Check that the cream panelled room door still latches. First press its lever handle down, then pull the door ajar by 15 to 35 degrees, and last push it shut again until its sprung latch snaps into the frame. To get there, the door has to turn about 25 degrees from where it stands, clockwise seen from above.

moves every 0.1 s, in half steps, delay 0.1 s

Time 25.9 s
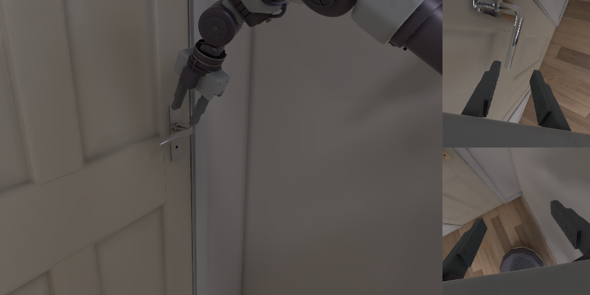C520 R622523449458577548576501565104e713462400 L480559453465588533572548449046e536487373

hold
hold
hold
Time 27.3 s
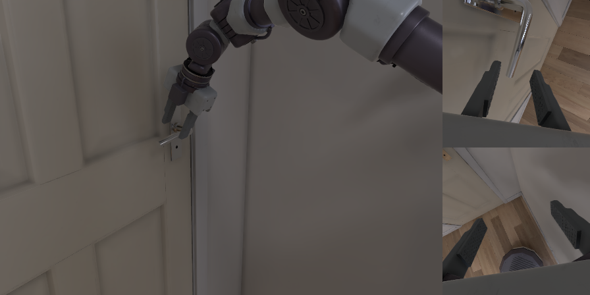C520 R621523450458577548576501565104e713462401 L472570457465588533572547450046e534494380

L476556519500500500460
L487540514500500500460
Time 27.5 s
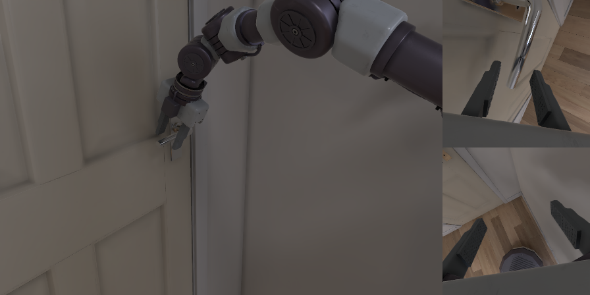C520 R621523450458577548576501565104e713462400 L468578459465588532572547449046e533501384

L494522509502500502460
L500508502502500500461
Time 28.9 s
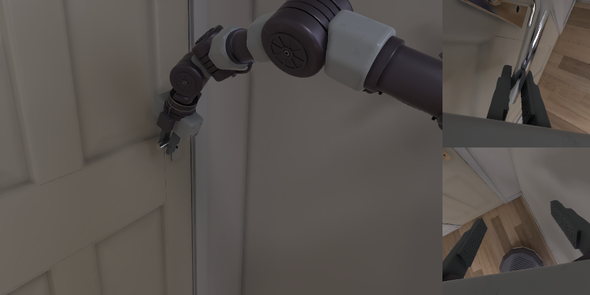C520 R622523449458577548576501565104e713462400 L467584462470587540574548453016e529508384

L514526511532498476500
L516526513533498476500
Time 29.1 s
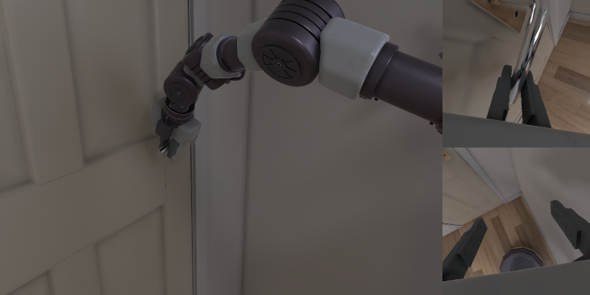C520 R622523449458577548576501565104e713462401 L468586463476584549577547457016e525511379

L515524515533498476500
L517524516534498474500
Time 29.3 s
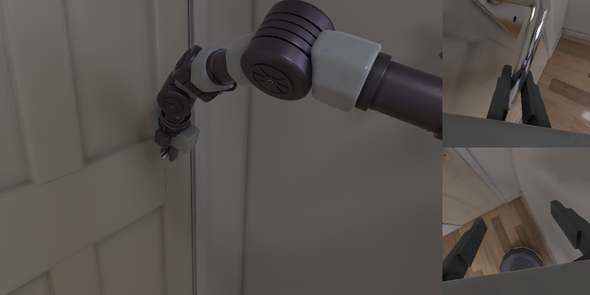C520 R621523449458577548576501565104e713462401 L469589465482579558581545463016e521515373

L519522516532500474500
L526520512532500476500
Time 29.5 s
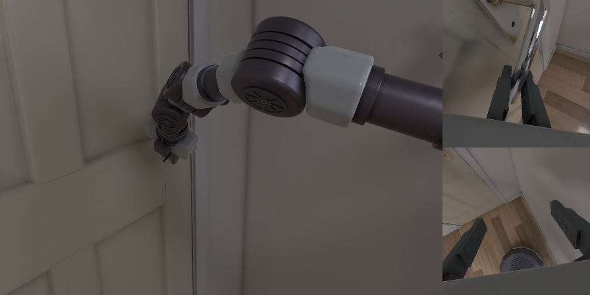C520 R622523449458577548576501565104e713462401 L470591467488573567585543468016e518520369

L550516486522506480500
L577510453513514486500
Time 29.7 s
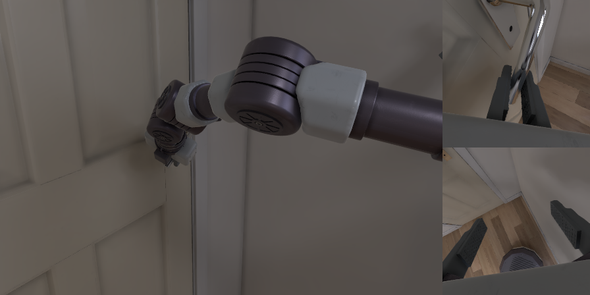C520 R621523449458577548576501565104e713462401 L472592468494566575588540473016e516525366

L589504422496518497500
L586498409487518505500
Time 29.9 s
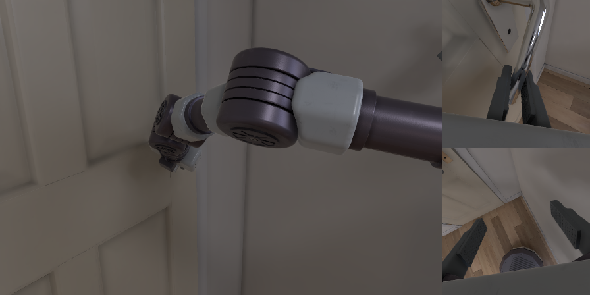C520 R621523450458577548576501565104e713462401 L478593465500562579588538470016e513526357

L574494409479516514500
L563492413474516517500
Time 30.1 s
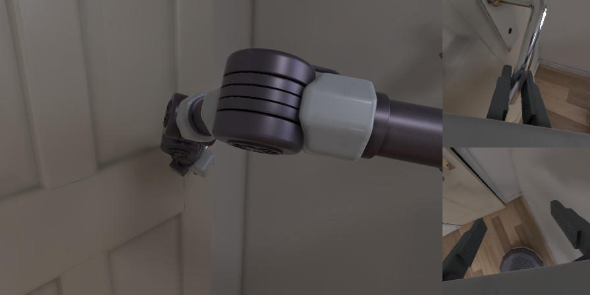C520 R622523449457577548576501565104e713462401 L487592455503565576584539463016e512524346

L552490417473514521500
L545486419473514523500
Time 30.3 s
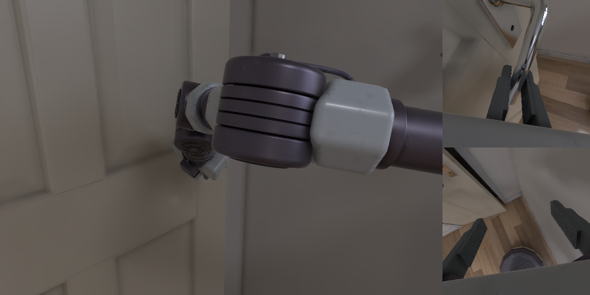C520 R622523449458577548576501565104e713462401 L493591446503571570578542454016e512524338

L546484417474514525500e506488460
R505498497 L546482416474514525500
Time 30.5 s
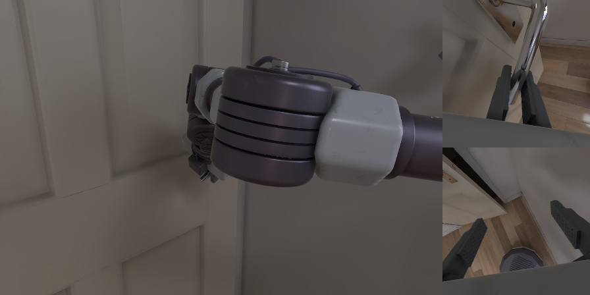C520 R621523450458577548576501565104e713462401 L497589438500577563572544446016e512525333

L550480408476514526500
L550480406481514525500
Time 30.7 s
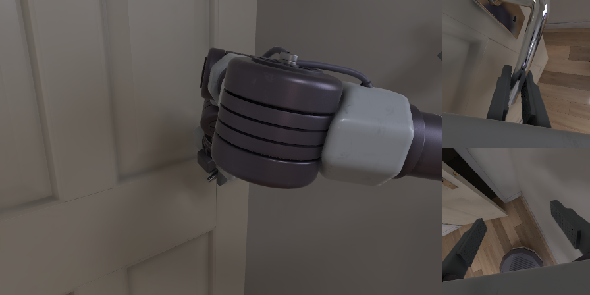C520 R621523450458577548576501565104e713462401 L501587430495582557564546439016e513522329

L547484412484514517500
L540490426489512512500
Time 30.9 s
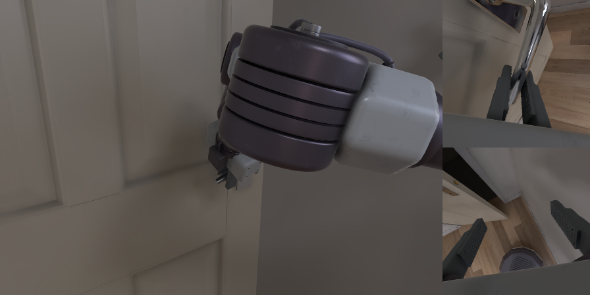C520 R621523450458577548576501565104e713462401 L505585421490585551556548432016e515515323

L529494451495506505500
L518500471498502500500
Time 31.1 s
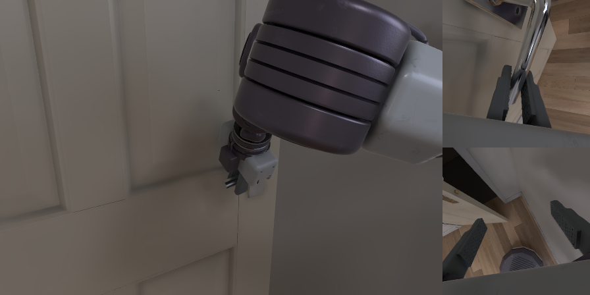C520 R622523449457577548576501565104e713462401 L509584413488587549549548427016e518510318

L511500488
R502500500
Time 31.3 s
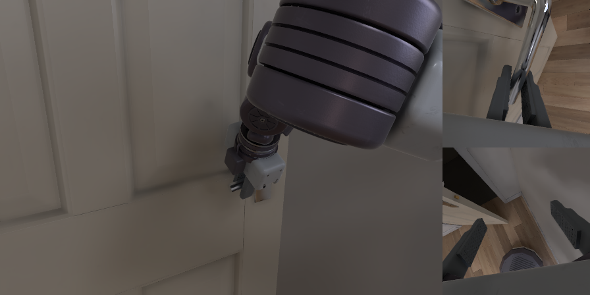C520 R622523449458577548576501565104e713462401 L511584409488587548548547426016e520508315

hold
hold
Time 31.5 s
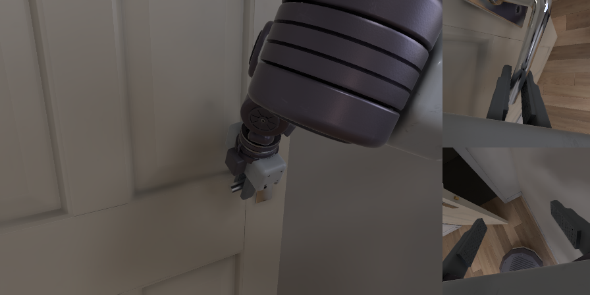C520 R621523450458577548576501565104e713462401 L511584409488587548548547426016e520508315

L501500506
L494500517500494500500
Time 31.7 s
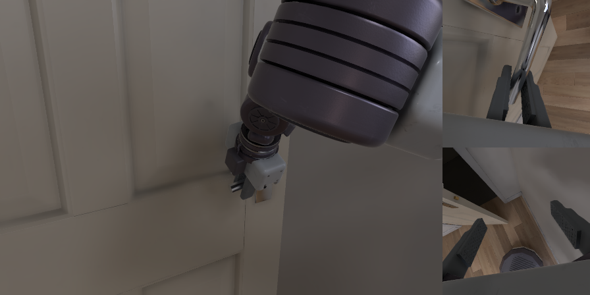C520 R621523450458577548576501565104e713462401 L511584409488587548548547426016e520508315

L482500537500490500500
L470500555500488500500
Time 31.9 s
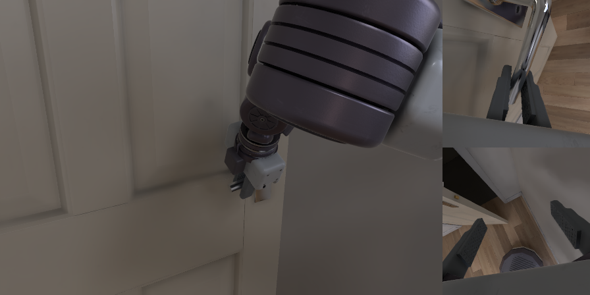C520 R622523449458577548576501565104e713462401 L510584410488587548548547426016e519509316

L460498567500484502500
L455498568498482502500
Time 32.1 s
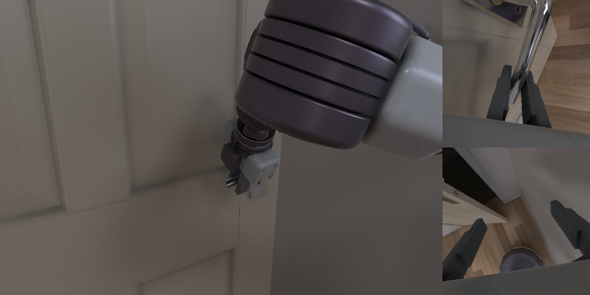C520 R622523449458577548576501565104e713462401 L507583415486587547550547428016e517511322

L449496569498480502500
L442494574497480504500
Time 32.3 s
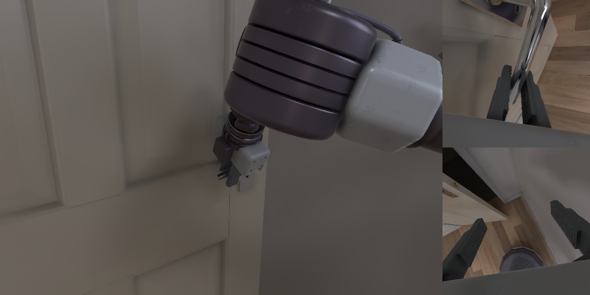C520 R621523450458577548576501565104e713462401 L503583423482587545554547430016e516511330

L432492580497478505500
L426492583497478505500
